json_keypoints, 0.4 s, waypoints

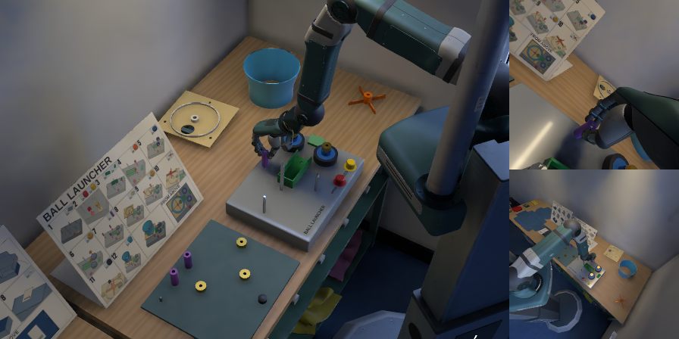R 474 315 959, 1 3 -100, 83 56 3, 11, tips 15 32 124, 23 58 126, 6 59 125. Base. Camera -683 785 2249, 63 -24 -74, -35 -94 0
{"arm": {"points": [473.0, 312.1, 1078.9, 461.4, 306.6, 958.6, 487.4, 324.3, 959.3], "thumb": [15.2, 32.0, 124.0], "index": [23.3, 58.2, 125.5], "middle": [5.7, 58.7, 125.1]}, "base": [0.0, 0.0, 0.000]}

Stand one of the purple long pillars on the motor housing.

{"arm": {"points": [473.1, 312.9, 1068.5, 466.5, 310.4, 948.3, 483.0, 321.7, 948.8], "thumb": [16.6, 43.5, 120.6], "index": [22.4, 51.8, 123.2], "middle": [5.9, 52.5, 122.5]}, "base": [0.1, 0.0, 0.000]}
